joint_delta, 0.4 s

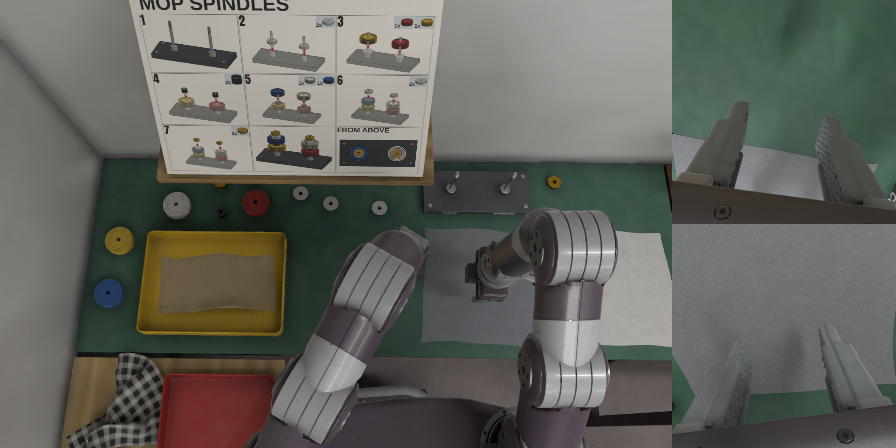R joints 3 40 5 129 -2 3 -84, 371 -208 80, 5 0 -100, -99 13 -5, 53. L joints -34 45 9 103 -4 21 -60, 398 -36 78, 3 1 -100, 99 -13 3, 53. Torso joints 738. Base. Camera 108 96 1287, 32 -2 -95, -7 -100 -1

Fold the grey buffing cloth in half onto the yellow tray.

R632540495439541553332504 L434597462359532599531504
